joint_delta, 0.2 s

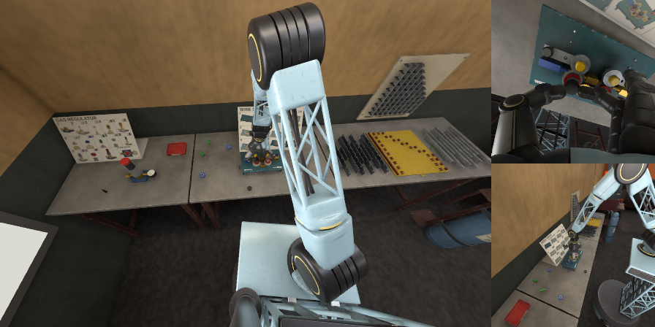R joints -30 39 -15 118 22 26 60, 601 181 959, -1 1 -100, 48 -88 -1, 18, tips 0 -23 158, 30 98 176, 0 18 161, -30 98 176. Torso joints 629. Base. Camera 11 208 1769, 56 4 -83, 7 -100 0

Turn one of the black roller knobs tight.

R443514433499581514717485t500512494i500500500m500482490r500500500
